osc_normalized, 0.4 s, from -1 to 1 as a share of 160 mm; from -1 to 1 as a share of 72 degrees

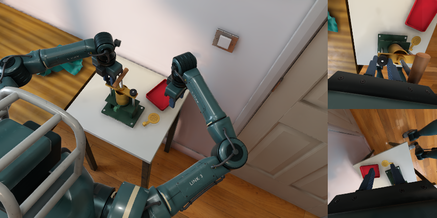R 508 -224 258, -1 -1 -100, -94 33 0, 45. L 535 57 207, 0 0 -100, -31 -95 0, 27. Base. Camera -45 -272 1138, 49 8 -87, 30 -95 9

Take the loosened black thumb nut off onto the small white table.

[0.000, 0.000, 0.000, 0.000, 0.000, 0.000, 0.19, -0.001, -0.001, 0.007, -0.001, -0.004, 0.649, 1.00, 0.000, 0.000, 0.000]
